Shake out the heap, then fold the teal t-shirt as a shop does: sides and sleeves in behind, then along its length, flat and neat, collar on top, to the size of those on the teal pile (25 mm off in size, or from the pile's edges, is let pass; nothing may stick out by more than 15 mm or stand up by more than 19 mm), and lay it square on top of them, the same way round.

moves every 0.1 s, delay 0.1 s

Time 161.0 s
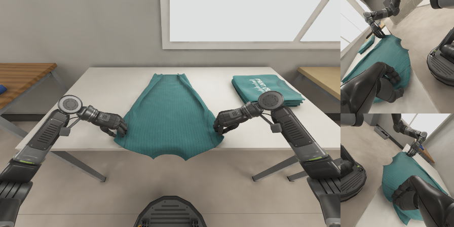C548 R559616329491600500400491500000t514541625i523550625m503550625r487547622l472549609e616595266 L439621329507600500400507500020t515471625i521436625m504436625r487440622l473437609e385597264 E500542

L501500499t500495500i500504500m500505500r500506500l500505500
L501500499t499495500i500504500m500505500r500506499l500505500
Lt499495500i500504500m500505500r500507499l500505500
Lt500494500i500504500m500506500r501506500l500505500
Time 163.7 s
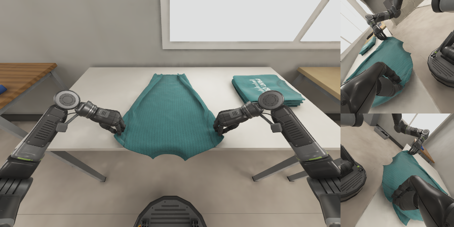C548 R559615329491600500400491500000t514541625i523550625m503550625r487547622l472549609e616595266 L441615329507600500400507500000t515460625i521446627m505447625r488453622l472451609e385595267 E500542

R492483499 L508483499
R490481499500499501500 L510481499500500499500
R488481499 L511481499500500499500
R488482499500500501500 L512482499500500498500
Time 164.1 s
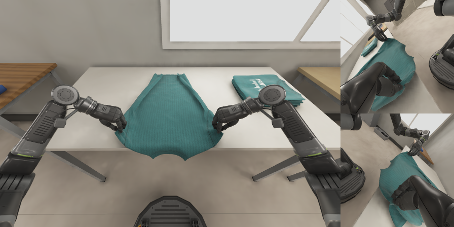C548 R555608329490600500400490499000t514541625i523550625m503550625r487547622l472549609e615594269 L444608329509600500400509499000t515460625i521446627m505447625r488453622l472451609e386594269 E500542

R487483499 L513482499
R486484499500500501500 L515483499500500498500
R485485499500500502500 L515484498500500498500
R485485499 L516486498500500498500
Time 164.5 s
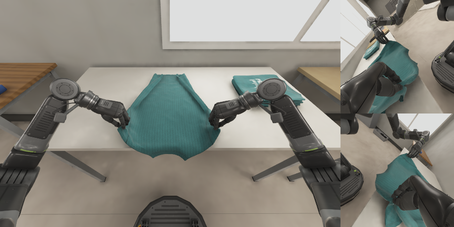C548 R550602329489599500401489499000t514541625i523550625m503550625r487547622l472549609e613593273 L450602329511599500401511499000t515460625i521446627m505447625r488453622l472451609e388593273 E500542

R484486499500500502500 L517487499
R483487499500500502500 L518488499500500498500
R482489499500500502500 L518489499
R482490499 L519490499
